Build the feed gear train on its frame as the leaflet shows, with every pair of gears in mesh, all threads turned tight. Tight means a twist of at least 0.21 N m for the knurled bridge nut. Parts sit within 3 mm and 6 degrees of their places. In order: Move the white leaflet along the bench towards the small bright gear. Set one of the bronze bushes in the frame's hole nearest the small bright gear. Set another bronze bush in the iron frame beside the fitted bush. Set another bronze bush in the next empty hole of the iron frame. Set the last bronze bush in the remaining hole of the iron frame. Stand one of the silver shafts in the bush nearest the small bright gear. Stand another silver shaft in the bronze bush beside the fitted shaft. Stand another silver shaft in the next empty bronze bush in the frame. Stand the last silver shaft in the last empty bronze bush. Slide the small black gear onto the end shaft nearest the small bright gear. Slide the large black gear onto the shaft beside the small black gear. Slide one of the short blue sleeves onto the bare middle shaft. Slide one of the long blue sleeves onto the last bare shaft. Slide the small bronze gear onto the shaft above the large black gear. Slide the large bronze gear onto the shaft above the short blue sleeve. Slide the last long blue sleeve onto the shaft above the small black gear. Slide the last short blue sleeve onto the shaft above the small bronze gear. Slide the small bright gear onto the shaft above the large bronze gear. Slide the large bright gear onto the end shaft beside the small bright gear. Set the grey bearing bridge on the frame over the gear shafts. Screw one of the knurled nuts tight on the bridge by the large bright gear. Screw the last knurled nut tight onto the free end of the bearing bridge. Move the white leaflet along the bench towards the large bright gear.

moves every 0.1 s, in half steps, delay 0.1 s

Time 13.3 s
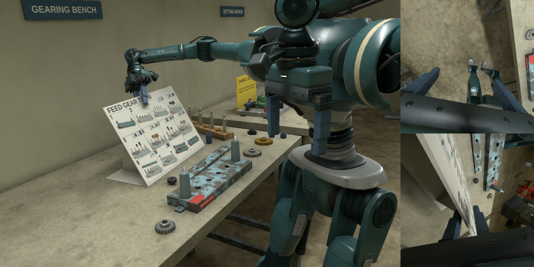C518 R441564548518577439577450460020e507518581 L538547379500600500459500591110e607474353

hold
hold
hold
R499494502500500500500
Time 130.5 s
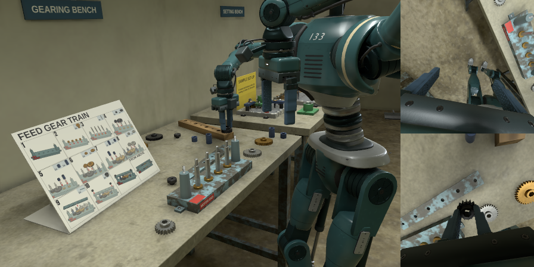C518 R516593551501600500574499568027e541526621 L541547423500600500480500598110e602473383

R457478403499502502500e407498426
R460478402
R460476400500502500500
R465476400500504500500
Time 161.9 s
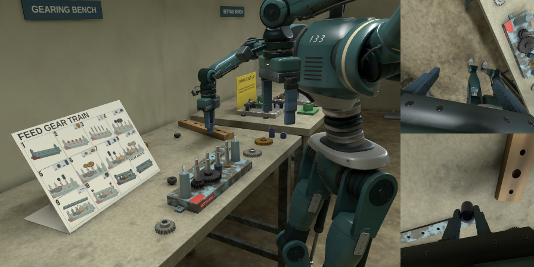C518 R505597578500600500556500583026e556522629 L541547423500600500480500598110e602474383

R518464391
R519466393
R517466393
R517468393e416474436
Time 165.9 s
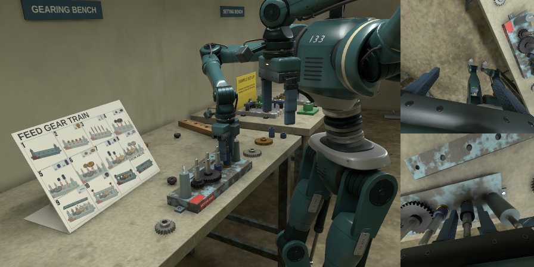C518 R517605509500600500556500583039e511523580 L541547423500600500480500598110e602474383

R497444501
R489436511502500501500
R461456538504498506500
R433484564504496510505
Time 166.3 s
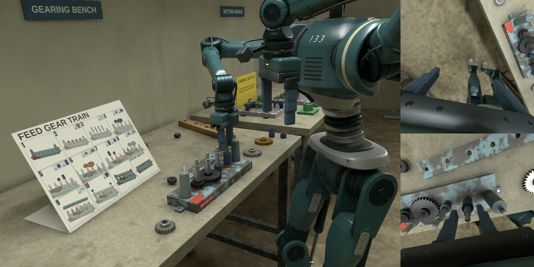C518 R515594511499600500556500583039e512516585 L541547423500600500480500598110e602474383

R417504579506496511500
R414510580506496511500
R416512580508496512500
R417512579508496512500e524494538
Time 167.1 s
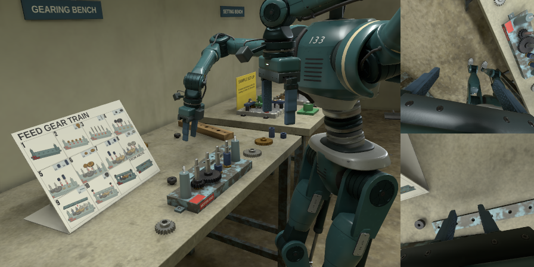C518 R477597547481598510549501587044e522517603 L541547423500600500480500598110e602475383

R416514580506496513500
R414512580507496514500
R415512578508496512500e503502503
R417512579508496512500
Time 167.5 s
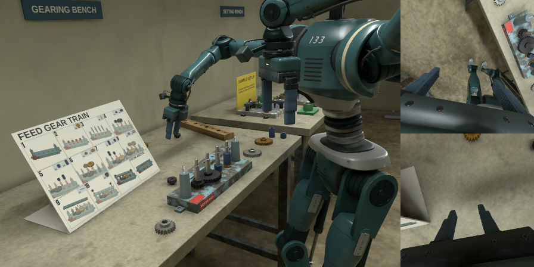C518 R460600562473595513547501588044e524519605 L541547423500600500480500598110e602474383

R415510578506496513500
R415512578506496513500
R415512578506494513500
R416512576507494514500
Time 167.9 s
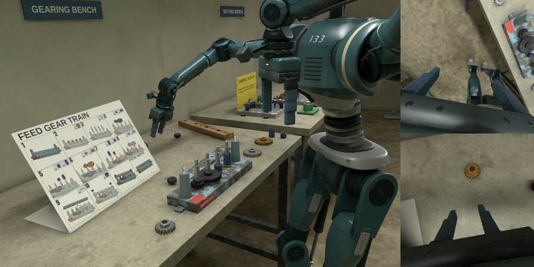C518 R440603581463591517543501590044e522522603 L541547423500600500480500598110e602474383

R423512568508496512500
R434516557506496511500
R455522536
R478524517
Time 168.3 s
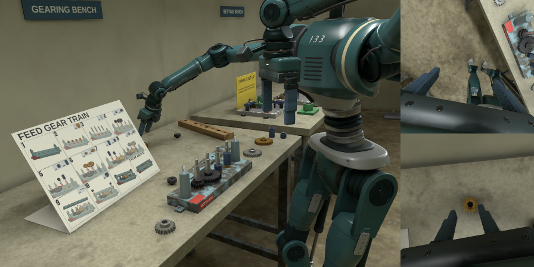C518 R427605593457588520541500591044e519529597 L541547423500600500480500598110e602474383

R490514503
hold
R499500497
hold
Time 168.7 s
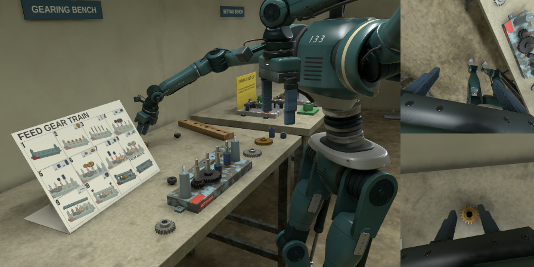C518 R425608594456588519541500591044e518530596 L541547423500600500480500598110e602474383

hold
hold
R502518501
R504536501
R504542500
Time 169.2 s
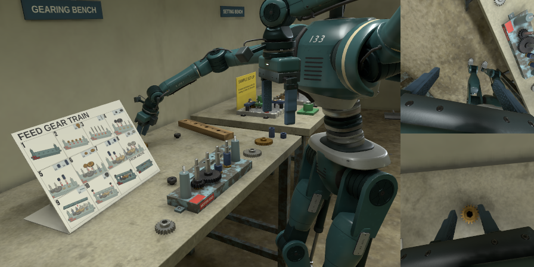C518 R425611594456588519541500591044e518532595 L541547423500600500480500598110e602474383

R500534500
R500520500
R500506500
hold
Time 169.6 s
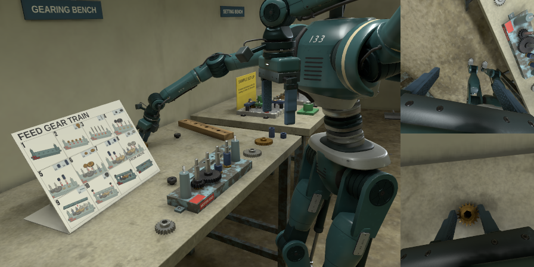C518 R426617594456588519541501591044e517535593 L541547423500600500480500598110e602474383

R500500500500500500460
R500500500500500500460
R500500500500500500460
R500500500500500500464
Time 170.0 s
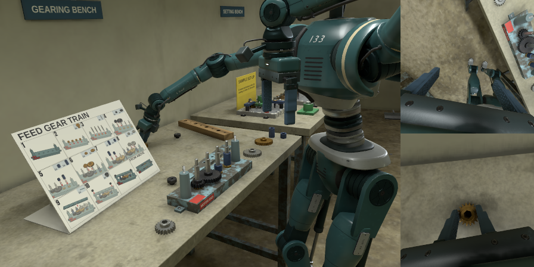C518 R426617594456588519541501591028e517535593 L541547423500600500480500598110e602474383

hold
R500500500
R500496500
R500478500
R503456497
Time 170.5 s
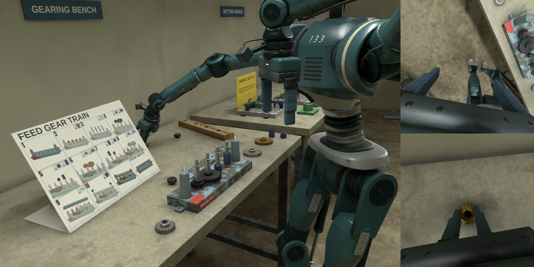C518 R426615594456588519541501591027e517534594 L541547423500600500480500598110e602474383

R519442480
R538436459500498500500
R555448438500496500500e523446539 Le501500498
R567464425500496500500
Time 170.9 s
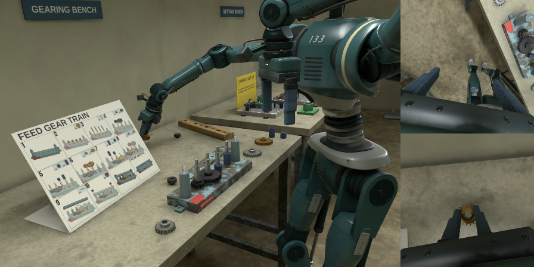C518 R435602584455588519539500592027e521524602 L541547423500600500480500598110e602474383

R572472417500496500500
R574474418
R572474417500496500500
R571474419500496500500
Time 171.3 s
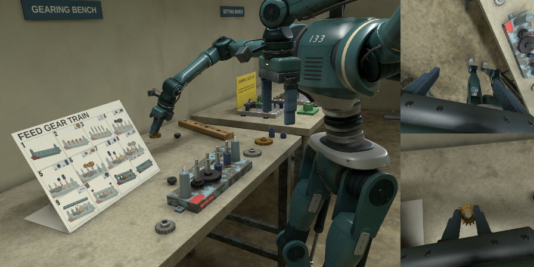C518 R448597569455587518537500593027e525519606 L541547423500600500480500598110e602474383

R572474417501496498500
R572474417501496498500e493482491
R572474417500496500500e485480479
R572474417500496500500
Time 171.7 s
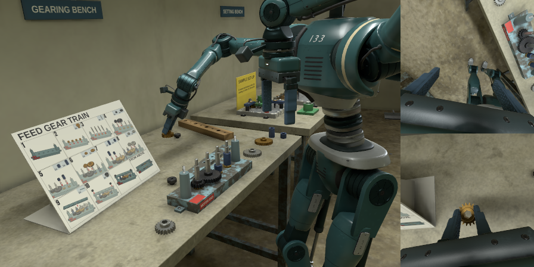C518 R464592552454587517534500594027e523515604 L541547423500600500480500598110e602474383

R571476419501496498500
R571474419498496499500
R571474419500494500500
R571474419
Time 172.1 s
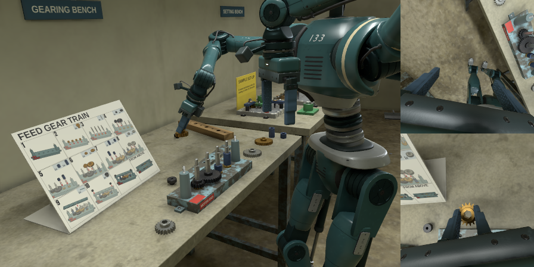C518 R482586532454588515531500595027e518513596 L541547423500600500480500598110e602474383

R570474418500496500500e469482438
R568474422500496500500e471480428
R563476430500496500500
R554480440
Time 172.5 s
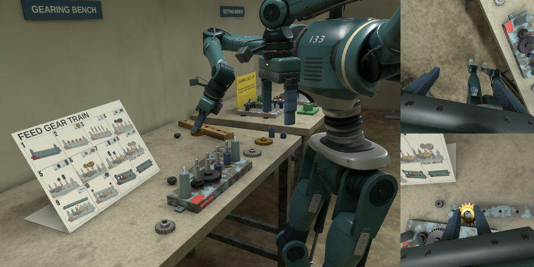C518 R495581518453587514528500596027e512509582 L541547423500600500480500598110e602474383

R540486454501498498500
R525490469501498498500
R512496486
hold
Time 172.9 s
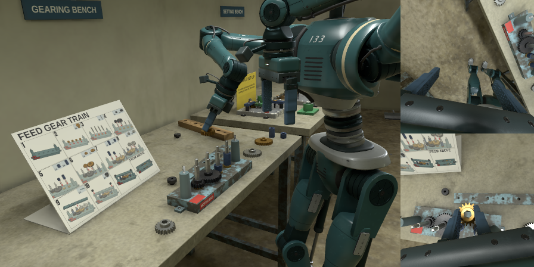C518 R501579511454588514527499596027e510508574 L541547423500600500480500598110e602474383

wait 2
R500498500
B500502498
B501506495
B502510491
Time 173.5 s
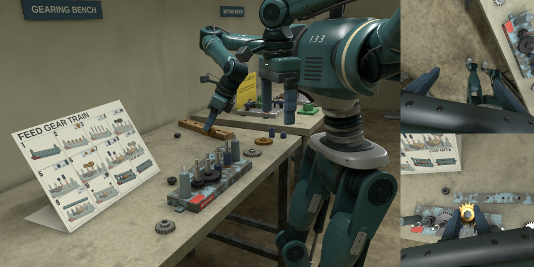C518 R501579511454588514528500596027e511508574 L540547422500600500480500598110e601474382

B503514487
B504517483
B505521480
B505525477
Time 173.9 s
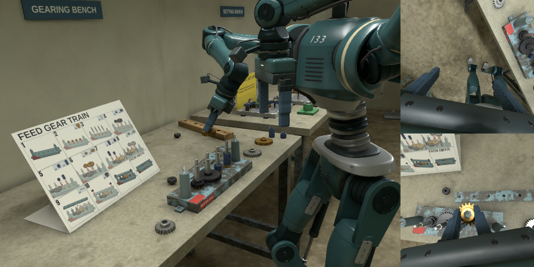C518 R502579508455588516533500594027e514508571 L536547418500600500486500599110e595474375

B506528474
B507530471
B507532469
B507534467
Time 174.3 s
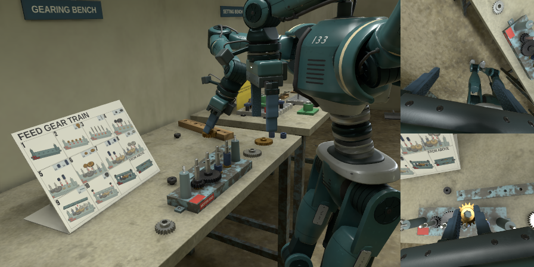C518 R502579504457588520540500591027e519508566 L529547411500600500493500600110e584474364

B508536465
B509537464
B509539463
B509539463
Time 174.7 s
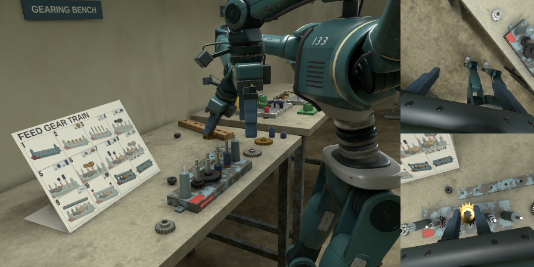C518 R502579499459588524550500587027e526508558 L519547404500600500504500600110e569474351

B509538464
B509537464
B508537465
B508536465
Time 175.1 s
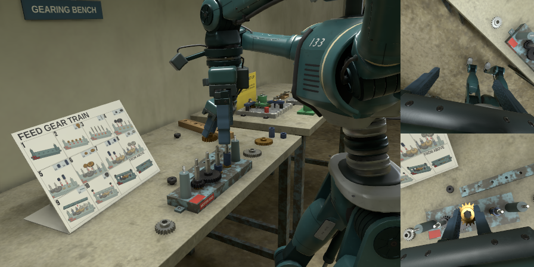C518 R501579494462588529559500581027e532508550 L508547398500600500515500599110e552474339

B507534467
B507532469
B506529473
B506526475
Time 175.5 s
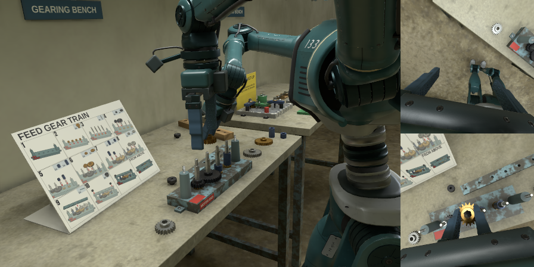C518 R501579490465588532566499575027e536508543 L498547393500600500524500597110e536474331

B505523478
B504520481
B503517484
B503513488
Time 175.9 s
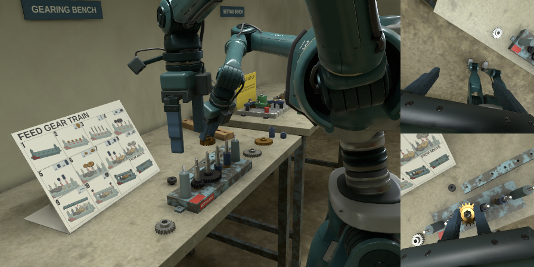C518 R500579487467588534571499571027e538508538 L491547390500600500530500595110e526474326

B502509492
B501504496
hold
hold
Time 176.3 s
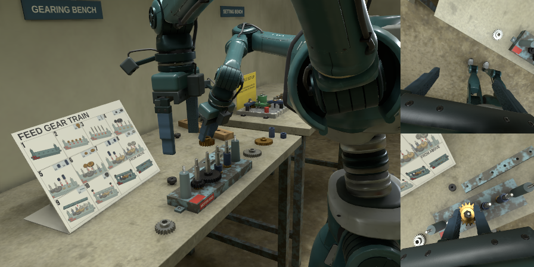C518 R499579486467588535572499570027e539508537 L490547390500600500531500595110e523474325

hold
hold
R499508497
R497516497
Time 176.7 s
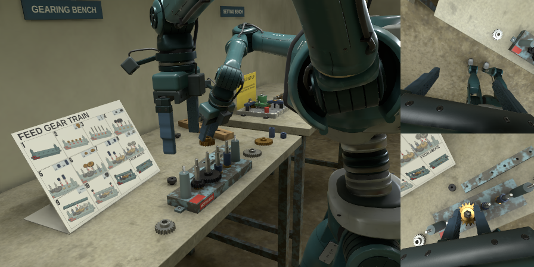C518 R499580486467588535572499570027e538509537 L490547390500600500531500595110e523474325

R497518497
R497514497499500502500
R499508497
R501502498
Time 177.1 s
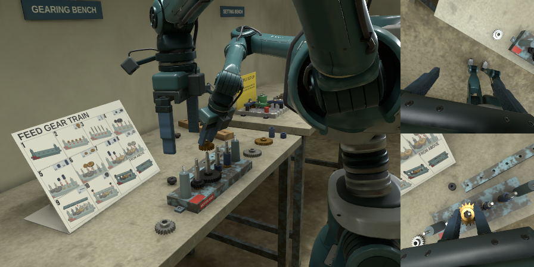C518 R499583486466588534572500570027e537511536 L490547390500600500531500595110e523474325

hold
hold
R501506498
R503512499498500499500
R502524501
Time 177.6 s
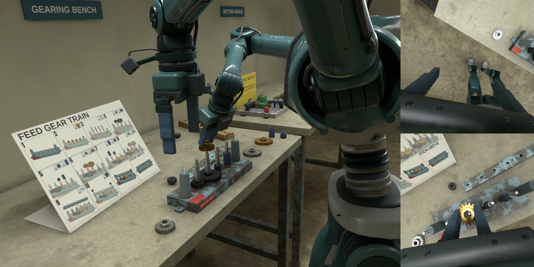C518 R499584485467588534572500570027e537512536 L490547390500600500531500595110e523474325

R500530500
R500530500
R500522500
R500516500
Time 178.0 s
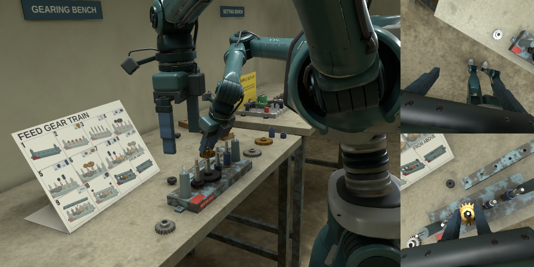C518 R499590485467588534572501570027e536515535 L490547390500600500531500595110e523474325

R500512500
hold
hold
hold
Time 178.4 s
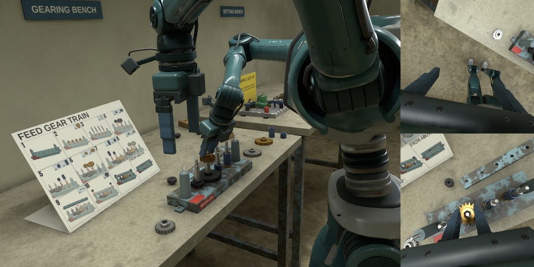C518 R499592486467588534572501570027e536516535 L490547390500600500531500595110e523474325

R503522499
R502544501
R500548500
R500538500
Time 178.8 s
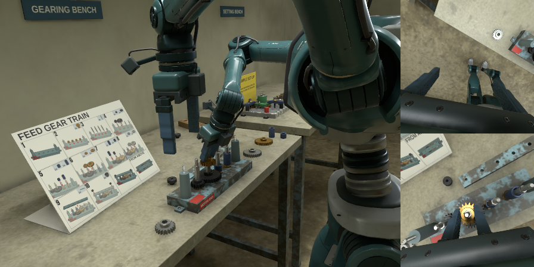C518 R499598486467588534572500570027e535520534 L490547390500600500531500595110e523474325

R501522498
R501510498500500500513
hold
hold
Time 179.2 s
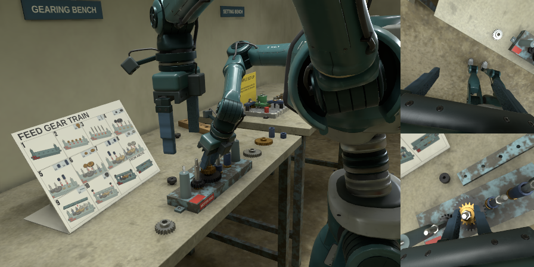C518 R499602485467588534572501570036e534523534 L490547390500600500531500595110e523474325

hold
R499496502
R499480502
R500460500
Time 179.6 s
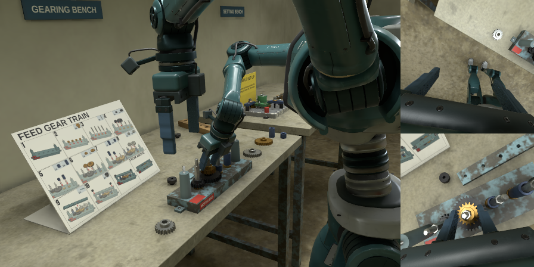C518 R499602485467588534572501570040e535521534 L490547390500600500531500595110e523474325

R501434498
R503414503
R513414520499502497500
R527426541495504496504
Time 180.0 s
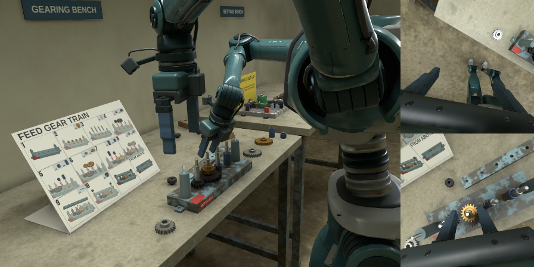C518 R500584487467588533572500569040e539512538 L490547390500600500531500595110e523474325

R541462564491506494500
R553496582490508492500e596496571
R559514590490508492500e612508571
R559516590490508492500e623514564
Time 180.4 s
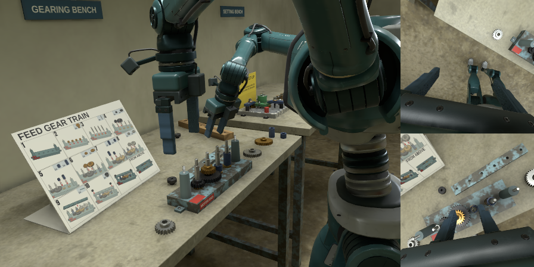C518 R510581504473592529575501566044e559510552 L490547390500600500531500595110e523474325

R557514588490508492500e626520551
R557514588490508492500e633524540
R557514588490508492500e628526524
R557516590490510492500e627530512
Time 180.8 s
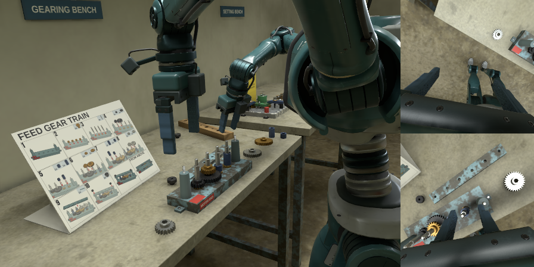C518 R521583520479595524579502562044e587515561 L490547390500600500531500595110e523474325

R557516590490510494500e623534500
R557514590490508494500
R557514588490508492500
R557514588490508492500
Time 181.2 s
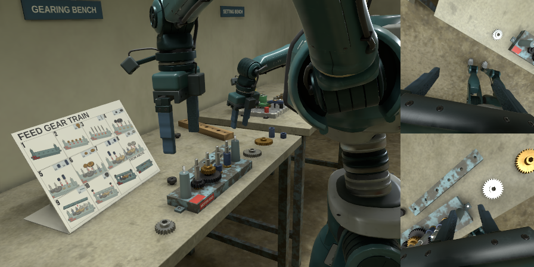C518 R535587542486598516583502556044e612522560 L490547390500600500531500595110e523474325

R555514589492508493500
R556514587492508493500e559524476
R557514588490508492500e548524478
R557512590490508492500
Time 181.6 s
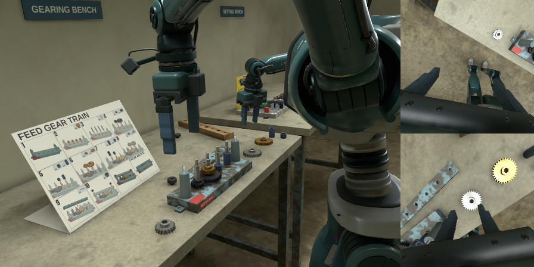C518 R545589559492599511586502551044e626527555 L490547390500600500531500595110e523475325

R557512590490508492500
R556518587490508492500
R551530581492508493500
R543546569492506493500
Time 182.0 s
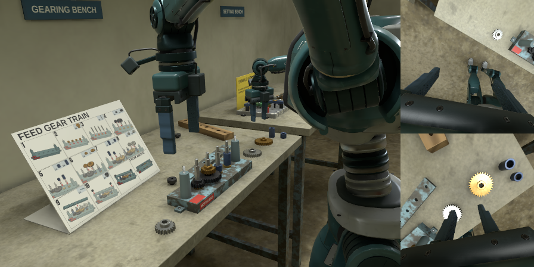C518 R558594581498600503589500545044e630527553 L490547390500600500531500595110e523474325

R528562544495504496500
R510568519
R503558503
R500538500
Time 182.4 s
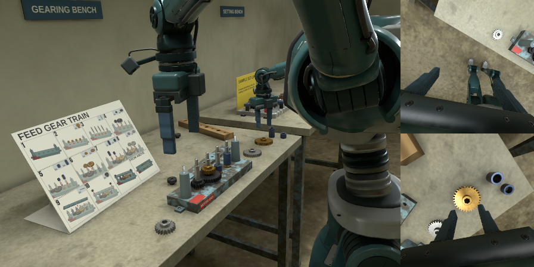C518 R562606587500600500590500544044e626526555 L490547390500600500531500595110e523474325

R500518500
hold
hold
hold
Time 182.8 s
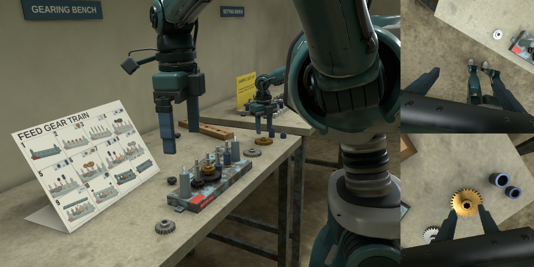C518 R562609587500600501590499543044e625526555 L490547390500600500531500595110e523474325

R500518500
R499538502
R499542502
R500534500
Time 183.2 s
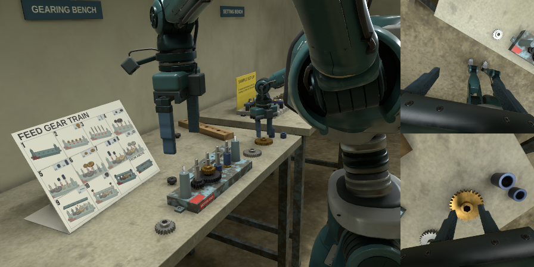C518 R562615587500600501590499544044e622525557 L490547390500600500531500595110e523474325

R500518500
R500506500
hold
R500500500500500500460
R500500500500500500460
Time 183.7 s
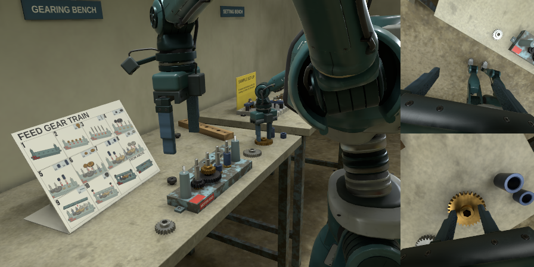C518 R562618587500600501590499544043e621525557 L490547390500600500531500595110e523474325

R500500500500500500460
R500500500500500500466
hold
hold
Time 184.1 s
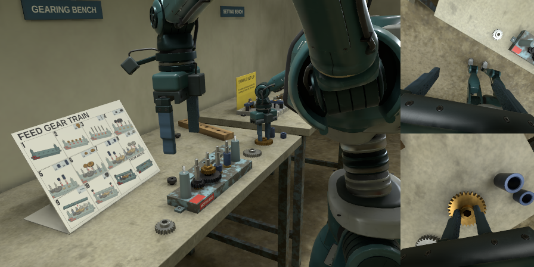C518 R562618587500600501590499543027e621525557 L490547390500600500531500595110e523474325

R500496500
R500478500
R498454499
R494426493
R488406482
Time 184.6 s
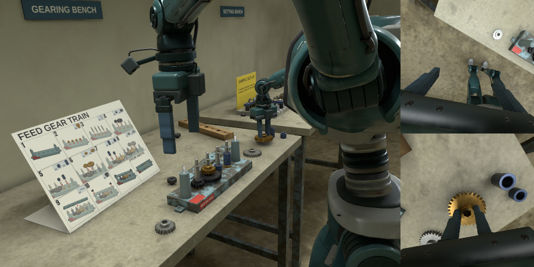C518 R562609586500600501590499543027e625525556 L490547390500600500531500595110e523474325

R470416456500494500500
R456438428500488500500
R448456414500486500500
R444462409500486500500
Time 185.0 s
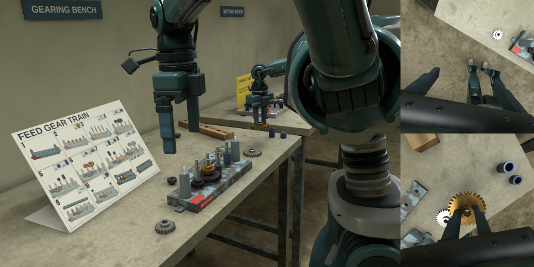C518 R554595573500600501587499549027e626525555 L490547390500600500531500595110e523474325

R444464409500486500500
R443464410500488500500
R445466411498488499500
R446466409497486501500
